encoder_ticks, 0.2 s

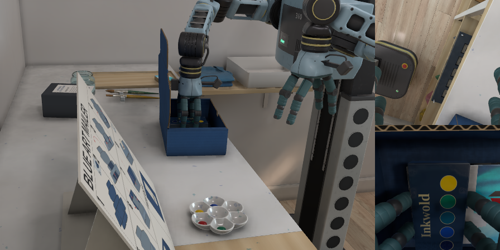R joints 99 -13 -114 58 -69 73 162, 475 112 34, 1 0 -100, 10 100 0, 49, tips 19 -31 130, 19 34 131, -19 34 131, -19 -31 131. L joints 109 107 -87 127 -83 111 41, 295 440 178, -1 3 -100, 94 34 0, 112, tips 18 66 131, 19 -66 131, -19 -66 131, -19 67 131. Torso joints 638. Base. Camera 765 1214 486, -24 -89 -38, -97 24 5
3169,1900,754,2712,1262,2877,3894,49,19,-31,130,19,34,131,-19,34,131,-19,-31,131,3291,3267,1056,3490,1102,3314,2509,112,18,66,131,19,-66,131,-19,-66,131,-19,67,131,638,0,0,2048

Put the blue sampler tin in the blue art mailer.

3170,1903,754,2717,1262,2876,3895,34,19,-27,130,19,26,130,-19,27,130,-19,-25,130,3291,3267,1056,3490,1102,3314,2509,112,18,66,132,19,-66,131,-19,-66,131,-19,66,131,638,0,0,2048
